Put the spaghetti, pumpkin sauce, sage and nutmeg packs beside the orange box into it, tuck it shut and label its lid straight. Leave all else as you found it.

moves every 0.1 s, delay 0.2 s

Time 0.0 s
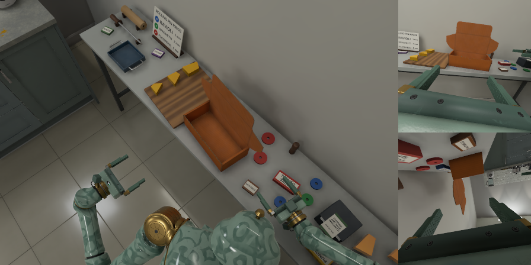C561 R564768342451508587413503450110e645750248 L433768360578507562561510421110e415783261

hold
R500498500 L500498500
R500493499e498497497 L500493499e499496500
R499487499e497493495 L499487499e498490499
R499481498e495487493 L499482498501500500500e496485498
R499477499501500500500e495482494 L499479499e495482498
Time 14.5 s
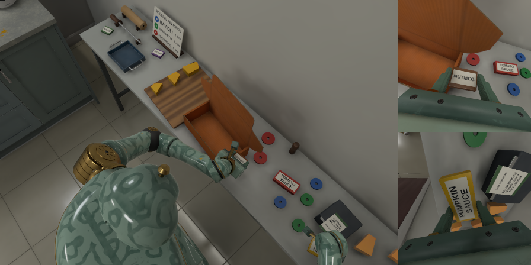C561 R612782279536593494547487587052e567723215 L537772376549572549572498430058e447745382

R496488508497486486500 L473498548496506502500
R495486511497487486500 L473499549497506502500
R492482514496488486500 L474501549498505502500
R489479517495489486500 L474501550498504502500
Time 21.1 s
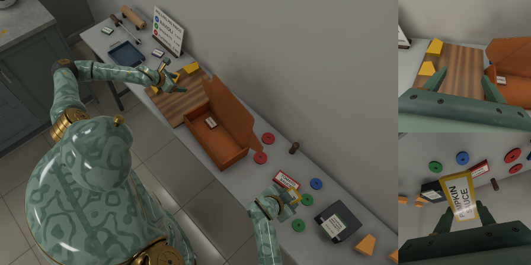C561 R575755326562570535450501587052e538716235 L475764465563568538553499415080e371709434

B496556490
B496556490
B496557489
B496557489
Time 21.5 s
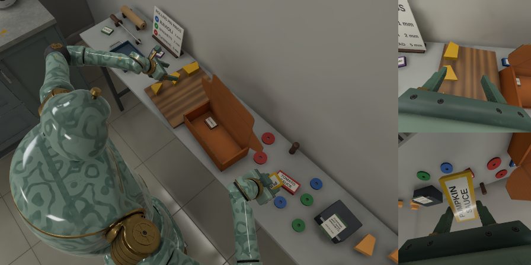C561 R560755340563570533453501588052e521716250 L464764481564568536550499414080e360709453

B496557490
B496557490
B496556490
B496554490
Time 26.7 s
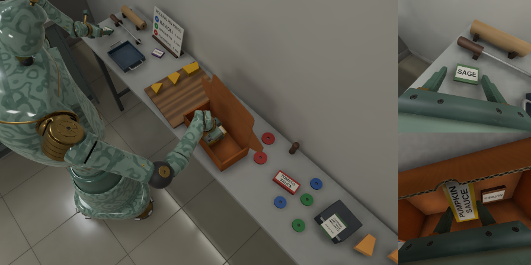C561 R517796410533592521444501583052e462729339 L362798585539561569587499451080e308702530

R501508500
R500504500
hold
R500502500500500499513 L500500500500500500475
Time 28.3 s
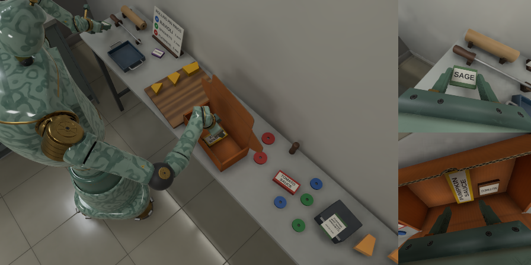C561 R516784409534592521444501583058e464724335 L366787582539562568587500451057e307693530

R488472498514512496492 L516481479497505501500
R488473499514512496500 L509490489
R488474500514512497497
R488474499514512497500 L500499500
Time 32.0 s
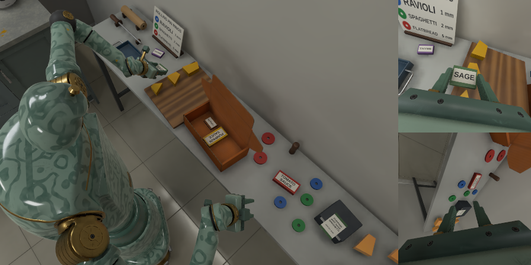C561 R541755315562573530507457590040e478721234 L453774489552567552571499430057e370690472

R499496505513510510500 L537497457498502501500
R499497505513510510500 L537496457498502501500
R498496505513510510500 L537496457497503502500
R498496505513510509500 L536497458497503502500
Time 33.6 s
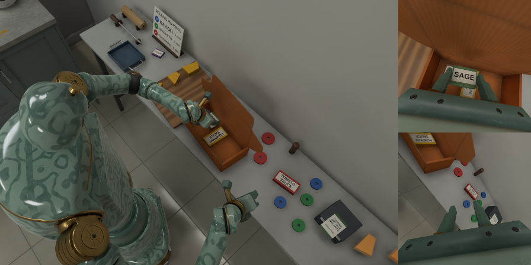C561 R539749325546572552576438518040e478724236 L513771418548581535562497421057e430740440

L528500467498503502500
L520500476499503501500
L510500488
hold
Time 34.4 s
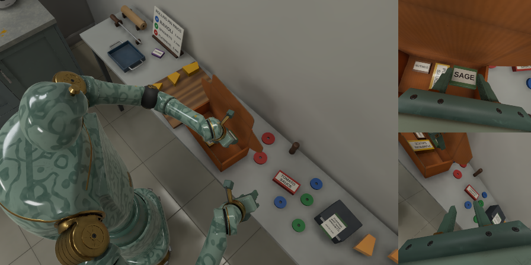C561 R539748325546571553579440513040e478724236 L530771398546584530557498418057e446736422

L504528502
L506540503
L507546503
L507545503
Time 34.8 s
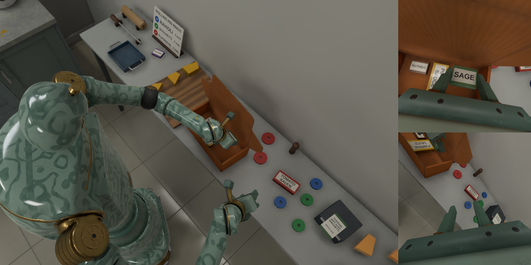C561 R539749325546571553579439513040e478725236 L531777398546584530557498418057e446737422

L505537503
L501527501
L498518499499500500513
L498509499
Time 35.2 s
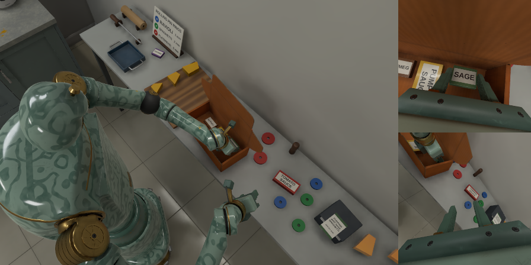C561 R539749325546571553579439513040e478725236 L534795399546584530557498418057e446739417

hold
hold
hold
hold
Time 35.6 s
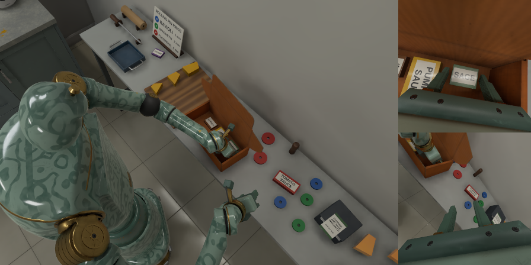C561 R539749325546571553579439513040e478725236 L534800399546584529557497418070e446740416

hold
L499499499
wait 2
L500500500
hold
L500497499
L498485498
L496471497
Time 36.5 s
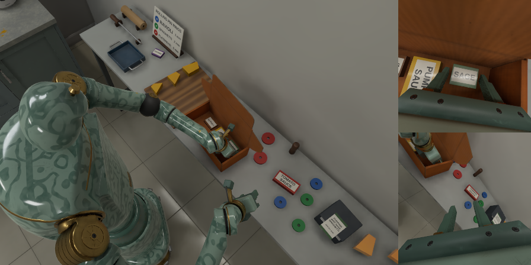C561 R539749325546571553579439513040e478725236 L534800399546584529557497418070e446740415

L495459497
L493454499501500500493
L483461508502500498500e491498522
L470474519502499497492
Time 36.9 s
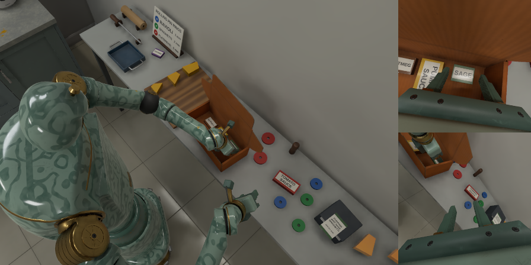C561 R539749325546571553579439513040e478725236 L533790398546584529557497418070e445739419

R499499500 L461486527503499496500
L458493530503500496492
L457496531503500496500
L457496531503500496492
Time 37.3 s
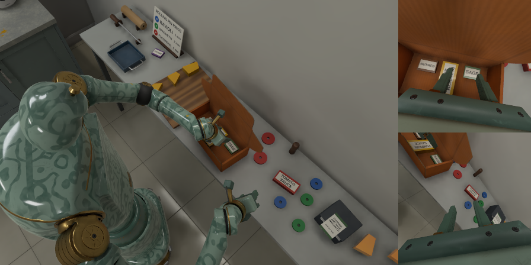C561 R539749325546571553579440513040e478724236 L522777405549581532558497418055e437740431

L457495532504500496500
L457496532504500496497
L457497532503499495500
L459498531503499496500
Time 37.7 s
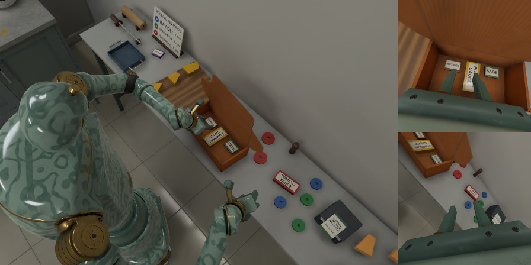C561 R539748325546571553579439513040e478724236 L504775418555576535557497418039e420741446

L466499526503500497500
L475500519503500498500
L487500510
hold
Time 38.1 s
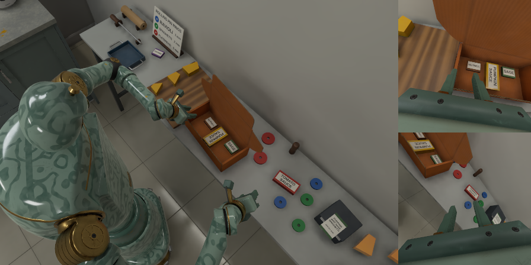C561 R539748325546571553579439513040e478724236 L488774430560570539557497418036e402735458

L500500500
hold
L500501501
L504508505500499499500
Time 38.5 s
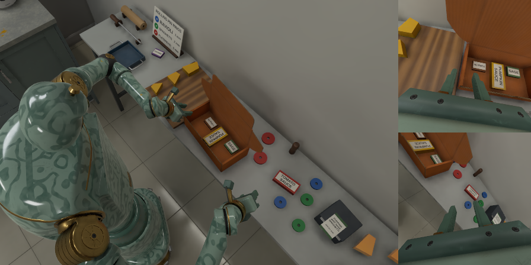C561 R539749325546571553579439513040e478724236 L485774433560569540557498418036e399733460

L507516510
L510521512
L511522511
L510518508
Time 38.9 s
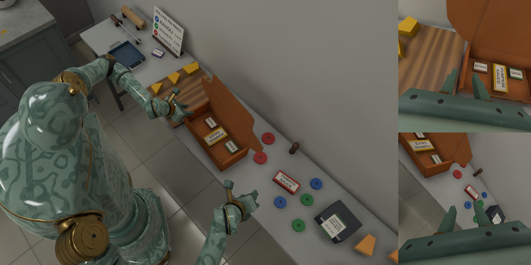C561 R539748325546571553579439513040e478724236 L486778435560569541558498418036e399734460

L507514506
L504507503
hold
hold
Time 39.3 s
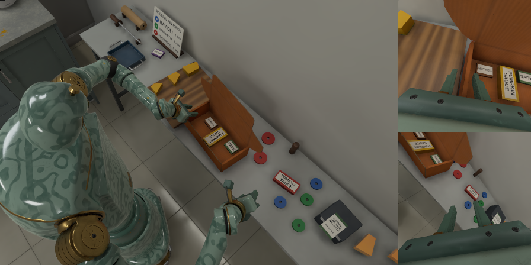C561 R539748325546571553579439513040e478724236 L491786439560569541558498418036e401735459

L499500500500500500472
L499500500
hold
hold
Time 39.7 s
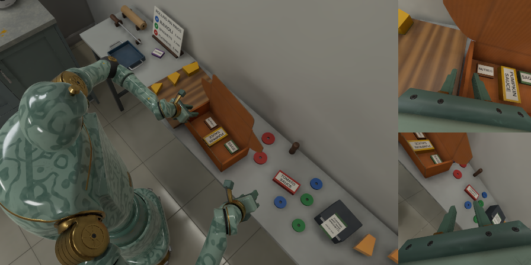C561 R539748325546571553579439513040e478724236 L491786439560569540558498418034e401735459

L499499499500499500500
L495499492500497500497
L491499484500494500500
L490499478500493500500
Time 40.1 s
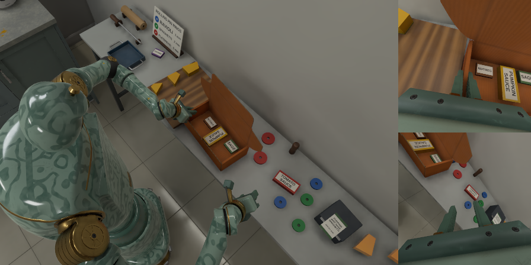C561 R539748325546571553579439513040e478724236 L491786439560569541558497419009e401735459

L490500478500492500500
L490500479500493500500
L491500482500494500517
L495500489
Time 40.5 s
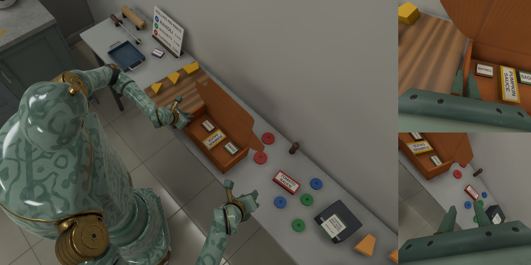C561 R539748325546571553579439513040e478724236 L487787431555569547566497425009e402742453

L499500496500499500500
hold
hold
L499499500
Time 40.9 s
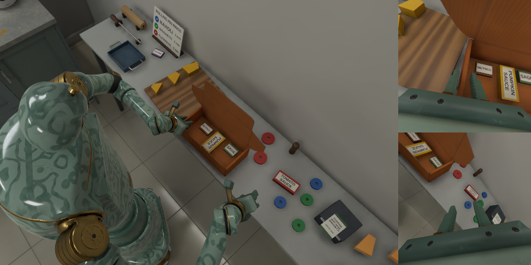C561 R539748325546571553579439513040e478724236 L485787426552569550571497429026e403747448

hold
hold
hold
L497484498
L495469495498500499500
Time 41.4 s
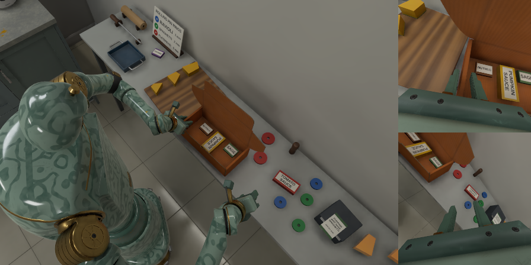C561 R539748325546571553579439513040e478724236 L484787426552569550571497429026e403747448

L497467493491501495500
L500475494485502490503
L503482496482502487500
L505486497481502486500
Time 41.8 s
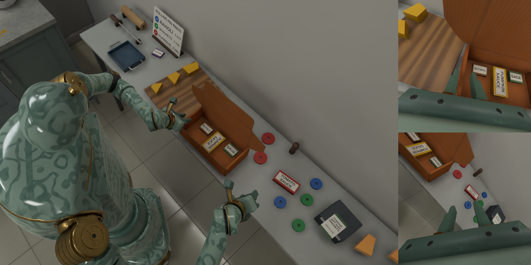C561 R539748325546571553579439513040e478724236 L483777425555570545570491429026e401745450

L506486497483503484500
L506484497486504483503
L507481498489505482500
L507479498491506482500
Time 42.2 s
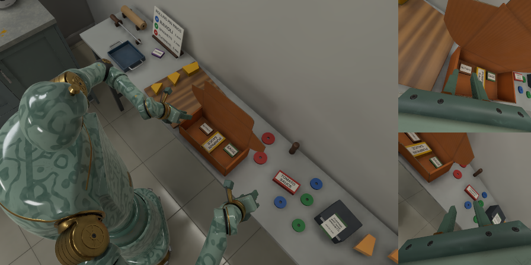C561 R539748325546571553579439513040e478724236 L485770423570567525562460433029e393737458

L506479498493507482500
L506479498495509482505
L506478498498510482500
L505477498500511482500
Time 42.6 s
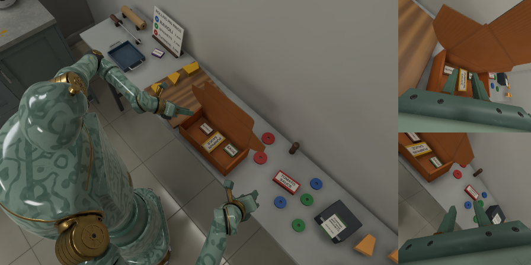C561 R539748325546571553579439513040e478724236 L488761422587549510543437435032e385730463

L505476498501513483500
L504475497503515484505
L504475497505516486500
L503475497507517487504
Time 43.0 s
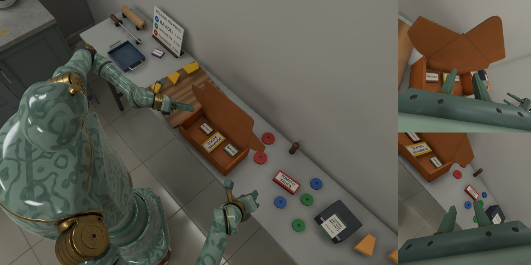C561 R539748325546571553579439513040e478724236 L490752421597525494514429431037e379724466

L503475497509519489500
L503475497512520491503
L502477498514520493500
L501479500516519496504
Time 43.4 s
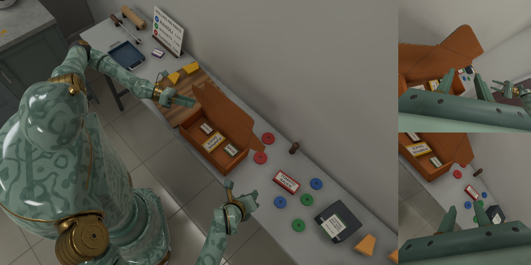C561 R539748325546571553579439513040e478724236 L491742420595510471483437425046e375720467

L501479502517518498500
L502478501518518500504
L502479503519517503500
L501481505520514505503
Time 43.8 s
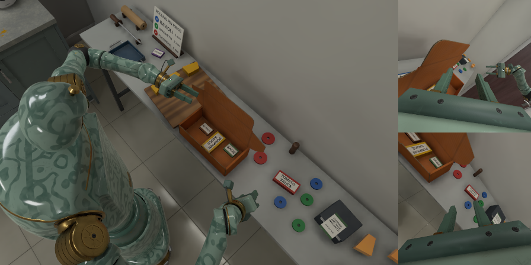C561 R539748325546571553579439513040e478724236 L492733420585513449458457420053e375724465

L501482507520511506500
L502483510520509507500
L503483514520506508500
L503483516520503509500
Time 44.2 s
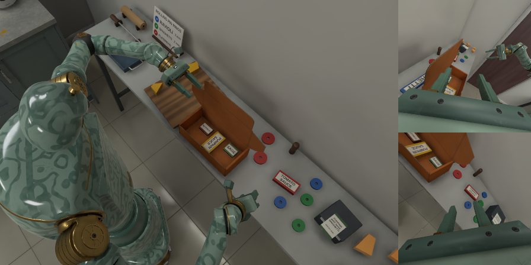C561 R539748325546571553579439513040e478724236 L492725422572534439444477421060e383713471

L504482520519500510500
L505482523517497509503
L505484524513494508500
L504487521508493506500
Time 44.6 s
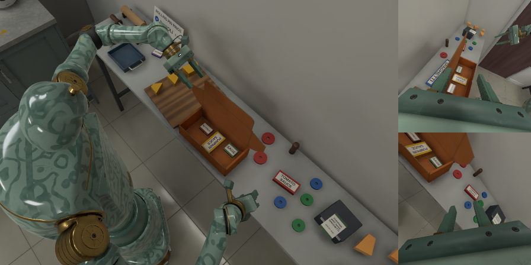C561 R539748325546571553579439513040e478724236 L494718429563559450442493419060e392706472

L502492513504496503500
hold
hold
L500500499500500500500
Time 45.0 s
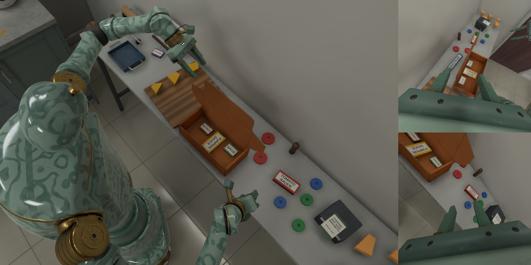C561 R539748325546571553579439513040e478724236 L496712438561570463449499414063e398702473

hold
hold
hold
B500502497
B501509488
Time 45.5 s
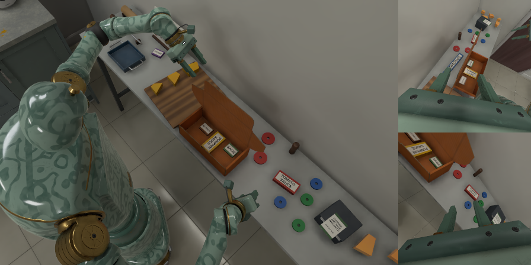C561 R539748325546571553579439513040e478724236 L496712438561570463449499414063e398703473

B501520475
L499500502 B502531462
B503541452
B504547445
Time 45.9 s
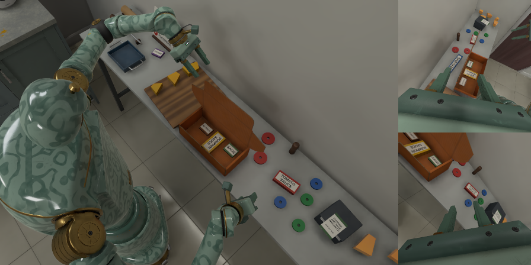C561 R538749323548571551579440509040e473724237 L500712437559571461445499417063e402703476

B505551440
B506552437
B505551438
B504548442
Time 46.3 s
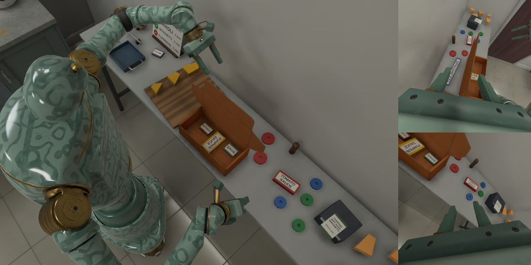C561 R530748320556571542579439496040e454724244 L512712439552570451432499427063e421702492

B504542450
B503534459
B502524472
B501513484
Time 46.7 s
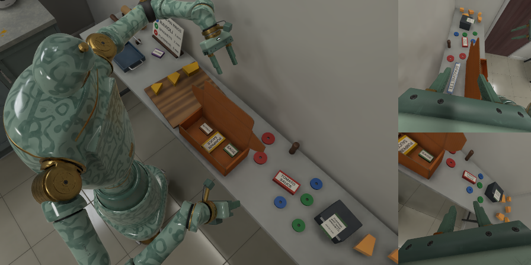C561 R523748318562571532578439483040e434724256 L524712439543570443421499439063e444702506

hold
hold
hold
hold
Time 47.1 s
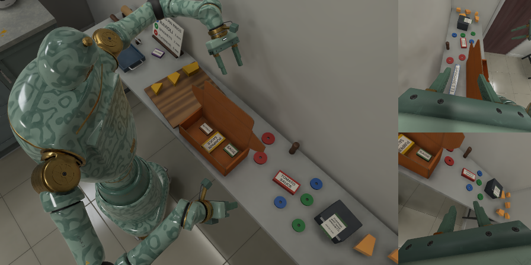C561 R521748317564571530577439480040e428724260 L527712437540570442418499442063e452702509

hold
L502514500
L505529499
L508541499
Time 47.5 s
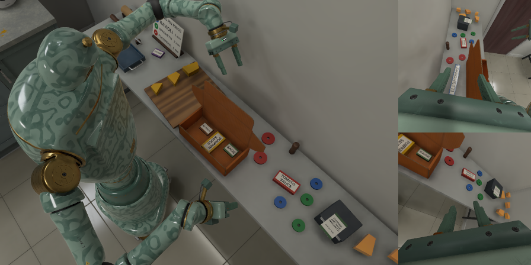C561 R521748317564571530577439480040e429724260 L527713437541570442418499442063e452702509

L509548499
L509552499
L509551499
L509551499
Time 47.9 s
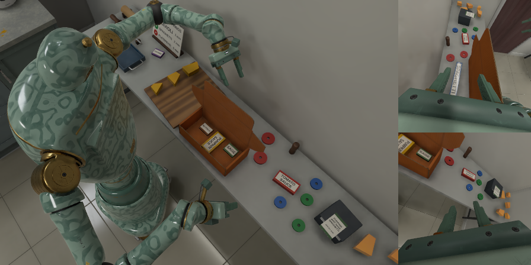C561 R521748317564571530577440480040e429724260 L531731437540570442418499443063e451708509

L509551499
L508550499
L506549499
L504547499
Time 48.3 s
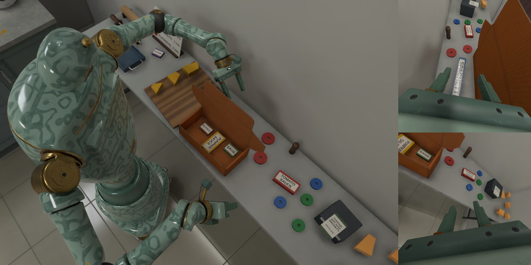C561 R521748317564571530577439480040e429724260 L536753436540570441418499443063e451717505

L502545499
L500543499
L498542498
L498535499
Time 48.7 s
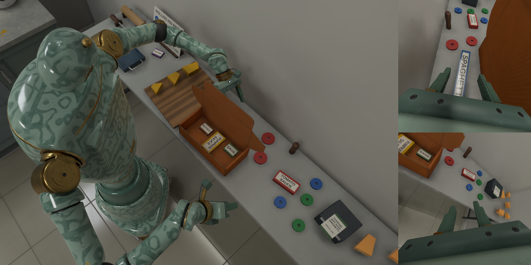C561 R521748317564571530577439480040e429724260 L538773436540570441418499443063e451725501

L499527499
L499515500
hold
hold
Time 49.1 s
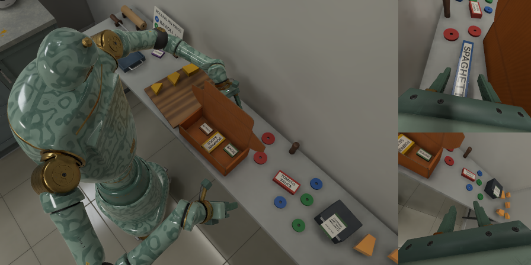C561 R521748317564571530577439480040e429724260 L537787435540570441418499443063e451732497

L500499500
L501501499
L503509495
L506518491
L508522488
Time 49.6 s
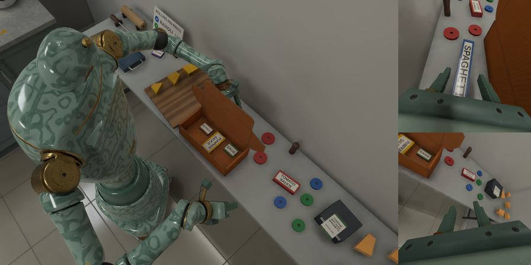C561 R521748317564571530577439480040e429724260 L537788435540570441418499442063e451733496

L509521488
L508517489
L506513492
L502507496
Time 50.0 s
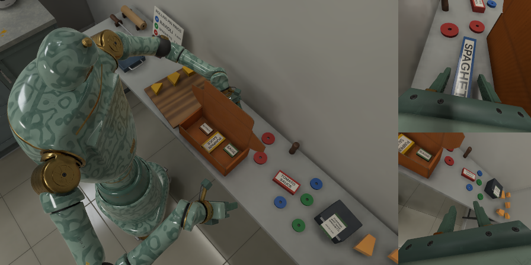C561 R521749317564571530577440480040e429724260 L540796430540570441418498443063e454737489

L500502499
hold
L500500500500500500474
hold
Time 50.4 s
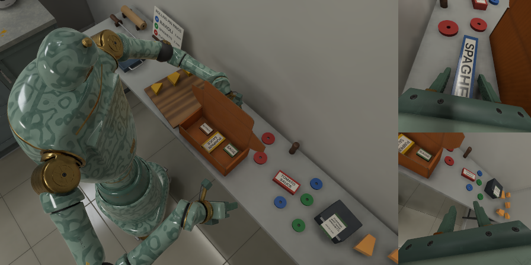C561 R521748317564571530577439480040e429724260 L542800428540570441418499442063e455739485

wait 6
L500499501
hold
hold
hold
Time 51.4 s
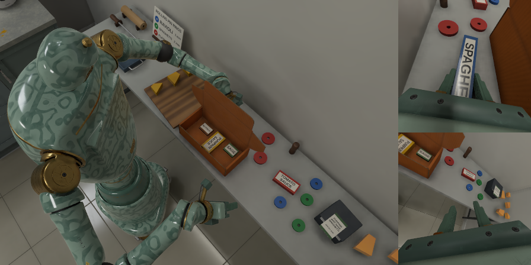C561 R521749317564571530577439480040e429724260 L542800428540570441418499442040e456739485

L498484502
L496468506
L489458515
L481456523
L475459530500500500500
